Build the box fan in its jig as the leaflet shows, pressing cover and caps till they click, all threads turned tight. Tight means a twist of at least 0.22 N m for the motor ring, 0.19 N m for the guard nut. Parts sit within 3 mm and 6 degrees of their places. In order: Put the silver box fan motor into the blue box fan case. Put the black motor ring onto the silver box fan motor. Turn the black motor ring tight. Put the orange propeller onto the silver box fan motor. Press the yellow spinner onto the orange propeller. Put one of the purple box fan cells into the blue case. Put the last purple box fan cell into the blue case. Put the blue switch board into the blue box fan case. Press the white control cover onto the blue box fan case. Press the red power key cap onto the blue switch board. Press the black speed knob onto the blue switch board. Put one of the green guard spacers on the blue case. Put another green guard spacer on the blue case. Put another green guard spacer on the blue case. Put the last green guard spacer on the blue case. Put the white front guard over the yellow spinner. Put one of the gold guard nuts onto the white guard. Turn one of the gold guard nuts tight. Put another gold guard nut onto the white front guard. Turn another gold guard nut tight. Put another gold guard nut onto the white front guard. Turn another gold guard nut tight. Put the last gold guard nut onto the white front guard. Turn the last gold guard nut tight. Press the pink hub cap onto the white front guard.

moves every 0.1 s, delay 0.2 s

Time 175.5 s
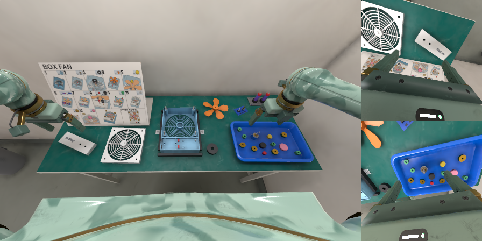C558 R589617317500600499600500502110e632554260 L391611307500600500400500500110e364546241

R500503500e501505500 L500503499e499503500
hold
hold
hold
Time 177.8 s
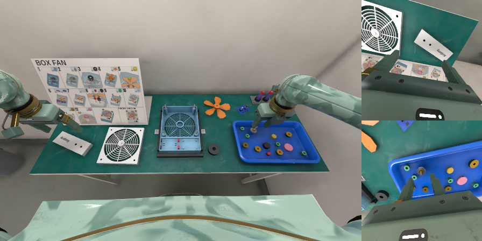C558 R586624319500600499600500502042e630559263 L391609305500600500400500500110e364544239

hold
hold
R501499500
hold
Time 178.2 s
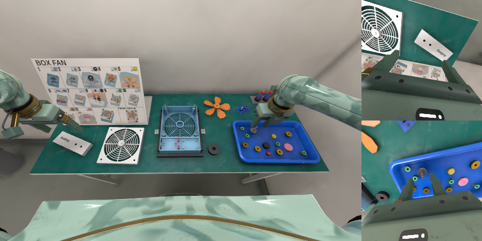C558 R586624319500600500600500502042e630559263 L391609305500600500400500500110e364544239

hold
R501513500
R501526500
R500528499
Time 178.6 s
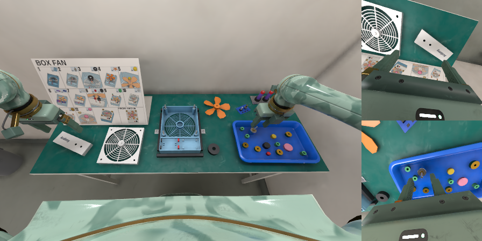C558 R587626319500600500600500502042e630560263 L391609305500600500400500500110e364544239

R500523499
R500513500
hold
hold
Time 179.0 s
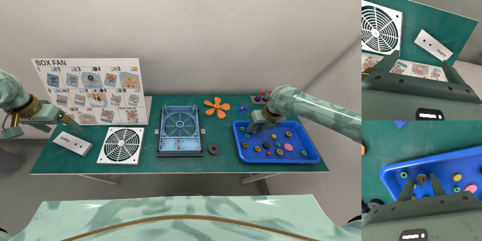C558 R587636319500600500600500502042e628564263 L391609305500600500400500500110e364544239

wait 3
R500499499500500500460
R500499499500500500460
R500500500500500500460
R500500500500500500490
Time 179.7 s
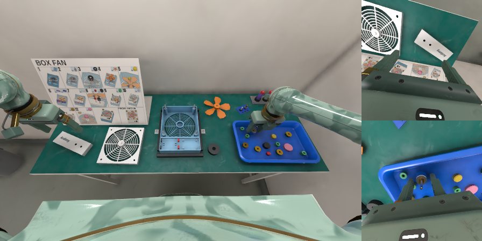C558 R587636319500600500600500502027e628564263 L391609305500600500400500500110e364544239

R499498500500500500490
R494488501500500501490
R487477502
R471474503
R454478504
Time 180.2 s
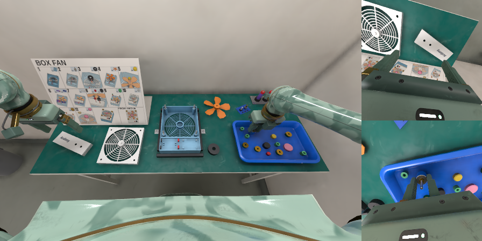C558 R585632320499600500600501502026e628563264 L391609305500600500400500500110e364544239

R445484506
R442489506
R442492506500500500500
R443492506
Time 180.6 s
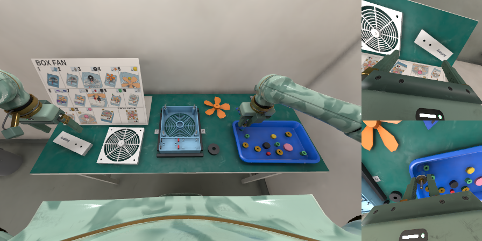C558 R565624322500600500600500502026e618566277 L391609305500600500400500500110e364544239

R443492506
R443492506
R443492505
R443492505
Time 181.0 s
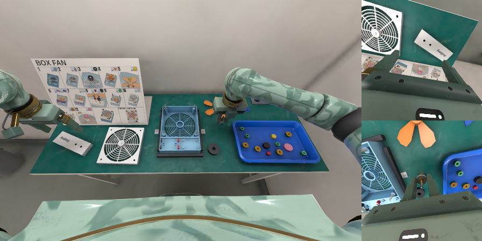C558 R540621325500600500600500502026e601568292 L391609305500600500400500500110e364544239

R443494506e450501521
R444498506e449503516
R450507505e452506509
R459515504e460510502
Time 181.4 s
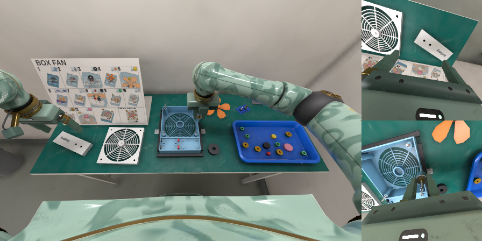C558 R515619327500600499600500502026e579567301 L391609305500600500400500500110e364544239

R476520502
R491519501
R499512500
hold
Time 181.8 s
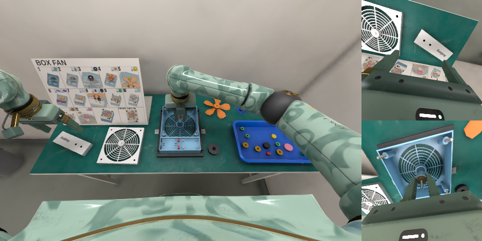C558 R500625329500600500600500502026e567572301 L392609305500600500400500500110e364544239

hold
hold
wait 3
R501501498
R501503498
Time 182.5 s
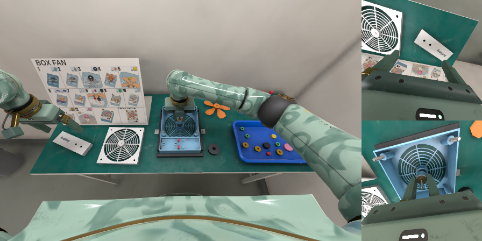C558 R500627329500600500600500502026e567572301 L391609305500600500400500500110e364544239

R501507499
R500510499
R500511499
R500511500
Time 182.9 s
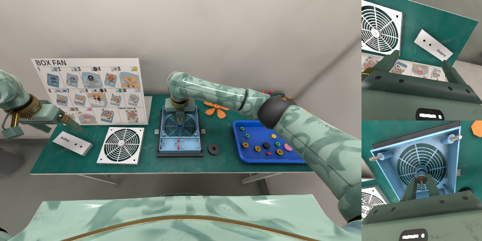C558 R500630328500600500600500502026e567574300 L391609305500600500400500500110e364544239

R500512500
R500511500
R500506499
hold
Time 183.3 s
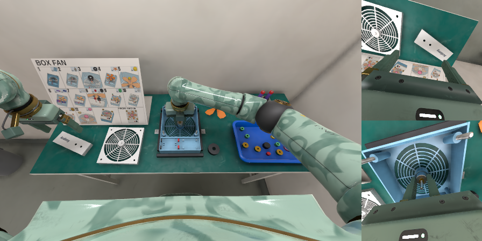C558 R500635328500600500600500502026e566577298 L391609305500600500400500500110e364544239

hold
R501501500
R501501500500500500538
hold
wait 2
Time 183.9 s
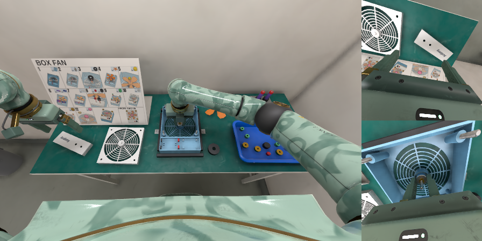C558 R500636328499600500600501502026e566577298 L391609305500600500400500500110e364544239

hold
hold
hold
hold
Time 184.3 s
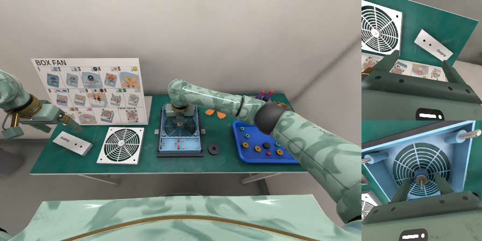C558 R500636328499600500600501502064e566577298 L391609305500600500400500500110e364544239

R501497499500499500500
R503485497500494500500
R507473494500486500500
R516471487500470500500
R524477481500456499500
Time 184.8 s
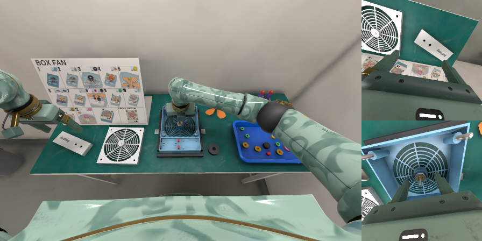C558 R502630327499600500599501512064e569574299 L391609305500600500400500500110e364544239

R528486477500449499500e530501493
R529493476499446500500e530507488
R528497477499447500500e529507487
R528498477500447499500e529506486
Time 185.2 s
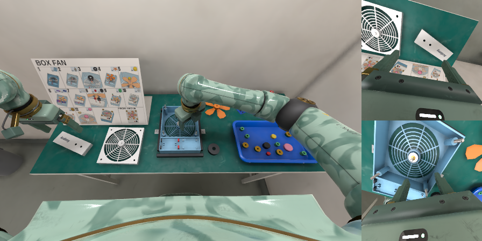C558 R513623318499600500567500575064e582574297 L391609305500600500400500500110e364544239

R528499476500446499500e528506484
R529499476500446499500e528506481
R529501476499447500500e528507479
R528505477499448500500e526508477
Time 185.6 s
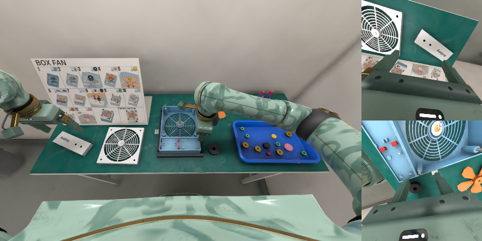C558 R525623308500600501493499600064e595577290 L391609305500600500400500500110e364544239

R526513479500452499500e523512473
R523520482500457499500
R514524488500473500500
R505522495500489500500
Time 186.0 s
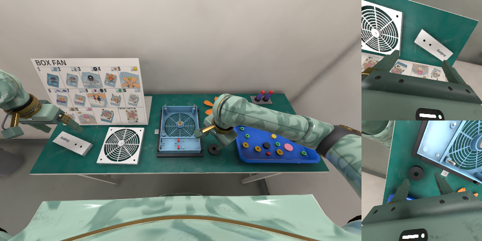C558 R537628299500600500428500570064e605582278 L391609305500600500400500500110e364544239

R501514499
hold
hold
hold
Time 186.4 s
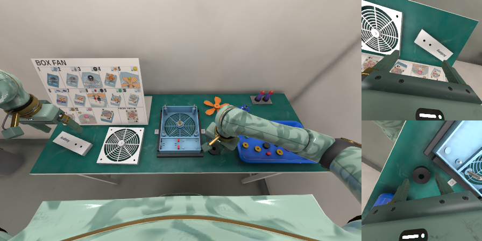C558 R538634298500600500422500562064e606585274 L391609305500600500400500500110e364544239

hold
R500507499
R500515498
R500516499
R501512500
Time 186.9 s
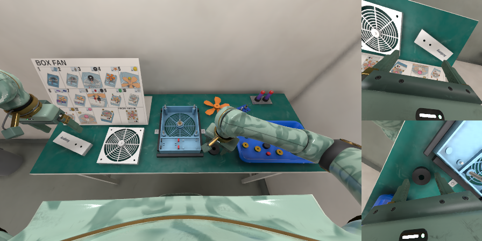C558 R538637298500600500422500563064e605586273 L391609305500600500400500500110e364544239

R500506499
hold
hold
hold
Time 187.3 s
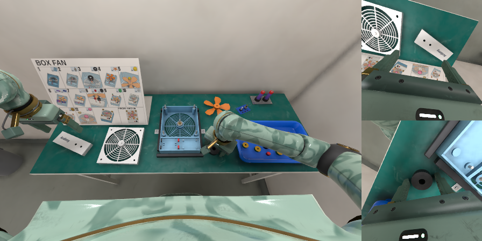C558 R538641298500600500422500563064e605588271 L391609305500600500400500500110e364544239

hold
R500500500500500500481
hold
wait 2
R500491500
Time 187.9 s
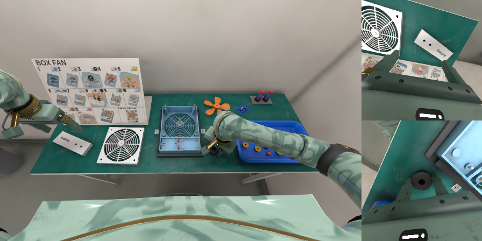C558 R538641298500600500422500563049e605588271 L391609305500600500400500500110e364544239

R499476501500498500495
R494462505500490500500
R487452511500477500500e490479531
R480456517500464500500e480482534
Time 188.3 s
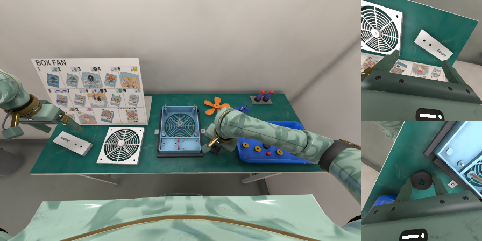C558 R537631299500600500418499557049e605583276 L391609305500600500400500500110e364544239

R473468522500454500500e471489531
R471482524500451500500e466498523
R470490524500449500500e463505515
R470497524501449500500e462511509
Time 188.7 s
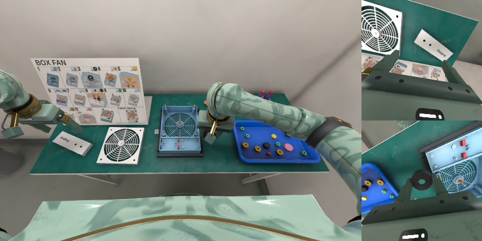C558 R526617307500600500400500497049e594578289 L391609305500600500400500500110e364544239

R469502525501448501500e463508509
R470504525501448501500
R470503525501449501500e464503507
R471504523501451500500e464502505
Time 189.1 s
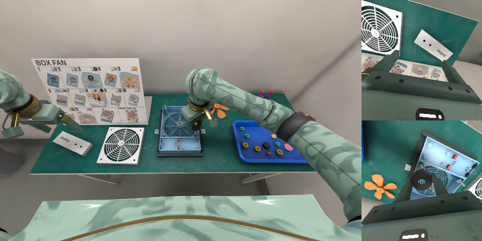C558 R513617318500600499432499427049e578581293 L392609305500600500400500500110e364544239

R473506522501454500500
R480510517501464501500
R488515510501479501500
R496514503501492500500
